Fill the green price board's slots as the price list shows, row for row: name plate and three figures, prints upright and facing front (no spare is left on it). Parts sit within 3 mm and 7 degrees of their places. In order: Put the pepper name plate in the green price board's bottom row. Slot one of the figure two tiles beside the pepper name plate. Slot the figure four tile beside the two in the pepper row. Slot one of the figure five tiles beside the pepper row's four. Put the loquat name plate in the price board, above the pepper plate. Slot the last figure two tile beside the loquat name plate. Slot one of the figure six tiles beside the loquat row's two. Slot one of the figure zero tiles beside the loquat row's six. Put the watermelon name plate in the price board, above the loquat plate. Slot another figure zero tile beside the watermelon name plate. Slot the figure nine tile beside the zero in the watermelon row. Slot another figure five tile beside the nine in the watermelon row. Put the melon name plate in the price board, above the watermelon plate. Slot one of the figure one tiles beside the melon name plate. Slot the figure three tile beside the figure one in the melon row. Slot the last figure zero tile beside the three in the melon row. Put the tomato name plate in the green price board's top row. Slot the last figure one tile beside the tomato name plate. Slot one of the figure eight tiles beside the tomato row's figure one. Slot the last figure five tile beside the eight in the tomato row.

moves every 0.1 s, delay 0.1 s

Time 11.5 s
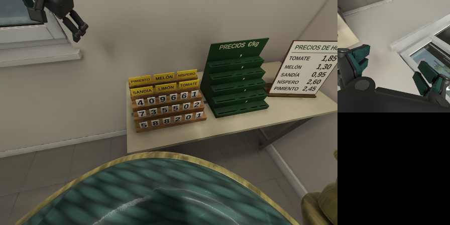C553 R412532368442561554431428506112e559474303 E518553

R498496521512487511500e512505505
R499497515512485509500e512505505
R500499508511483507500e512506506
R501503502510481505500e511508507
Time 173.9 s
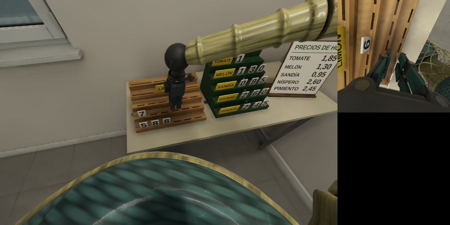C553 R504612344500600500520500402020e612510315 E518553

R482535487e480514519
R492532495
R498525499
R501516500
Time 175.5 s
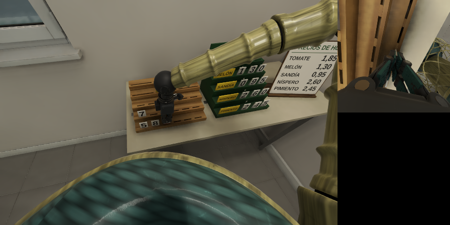C553 R496630338500600500520500402004e602515324 E518553

R511467501
R526465502e531486475
R539468504e542492471
R547474509e545496469
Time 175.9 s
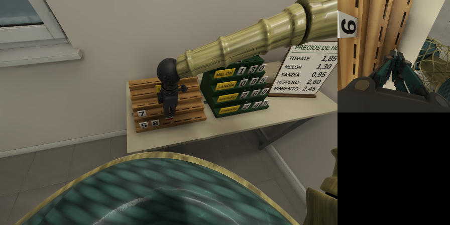C553 R502617339500600500520500402004e610510317 E518553

R549478514e544499468
R548481517e540503470
R548482520e536504471
R548483523e532504473
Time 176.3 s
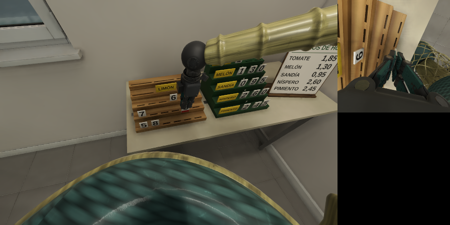C553 R522607344499600500520500402004e629510303 E518553

R547483524e528505475
R547483526e525505477
R546483527e521506480
R545483528e517506483
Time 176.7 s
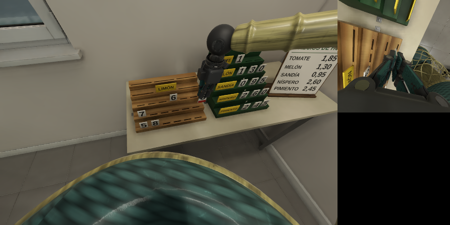C553 R542599354499600499521500402004e642512292 E518553

R545484529e514505485
R544484530e512505488
R544484531e509505491
R543484532e506504494
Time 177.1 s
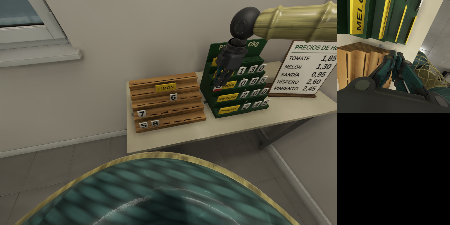C553 R562592366499600499521499402004e649515285 E518553

R543484533e504504497
R542484533e502503500
R541485534e500503503
R540484536e497503507
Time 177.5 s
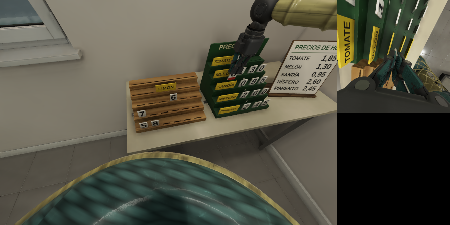C553 R583584381499600499521499402004e652517283 E518553

R539484537e494502510
R537485538e492502513
R536487539e489503517
R535489541e486504521
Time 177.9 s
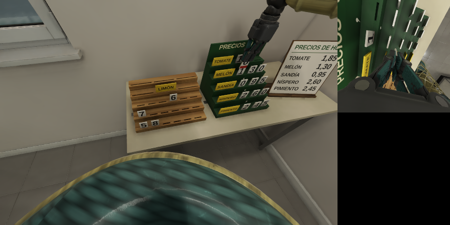C553 R598578395499600499521499402004e650518286 E518553

R532494541e485506523
R527500538501500498500e485508524
R520508530e488510521
R511515520
